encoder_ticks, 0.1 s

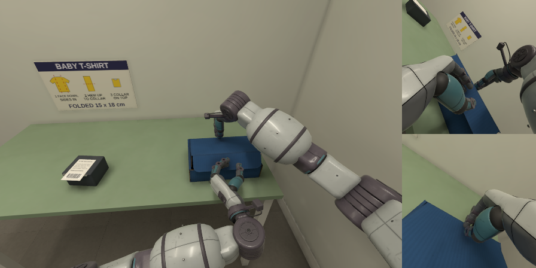R joints 85 32 -50 90 33 -76 42, 907 -154 902, 8 1 -100, 100 0 8, 0, tips 21 50 152, 30 65 154, 6 63 154. L joints 66 12 -78 106 129 90 -10, 692 -166 909, 86 -51 0, -51 -86 0, 25, tips 21 -36 153, 30 -81 154, 6 -82 155. Torso joints 412. Base. Head -5 35. Camera 232 -8 1381, 82 -7 -57, -9 -100 0
3020,2414,1475,3067,2420,1185,2528,0,21,50,152,30,65,154,6,63,154,2804,2189,1156,3256,3520,3073,1933,25,21,-36,153,30,-81,154,6,-82,155,412,0,0,2048,1991,2445

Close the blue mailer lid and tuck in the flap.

3026,2402,1464,3027,2416,1215,2520,0,22,51,151,30,62,154,6,64,154,2804,2189,1156,3256,3521,3072,1933,26,21,-36,153,30,-81,154,7,-82,155,413,0,0,2048,1990,2445
